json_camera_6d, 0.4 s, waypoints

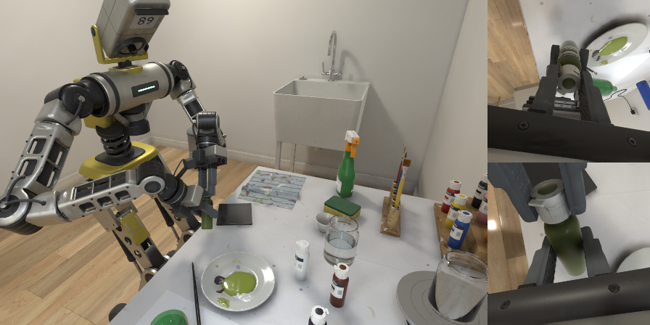R -98 141 806, 54 52 67, 82 -16 -54, 29. L -102 82 817, 2 97 -25, 77 -18 -62, 24. Camera 556, -2 -90 -44
{"right": {"position": [-0.098, 0.141, 0.806], "rotation": [0.175, -0.842, 0.510, 0.824, -0.158, -0.544], "gripper": 0.029}, "left": {"position": [-0.102, 0.082, 0.817], "rotation": [0.640, 0.181, 0.746, 0.768, -0.176, -0.616], "gripper": 0.024}}

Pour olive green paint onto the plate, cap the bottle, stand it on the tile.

{"right": {"position": [-0.098, 0.141, 0.806], "rotation": [0.176, -0.849, 0.499, 0.822, -0.153, -0.549], "gripper": 0.020}, "left": {"position": [-0.102, 0.083, 0.817], "rotation": [0.645, 0.171, 0.745, 0.764, -0.172, -0.622], "gripper": 0.000}}
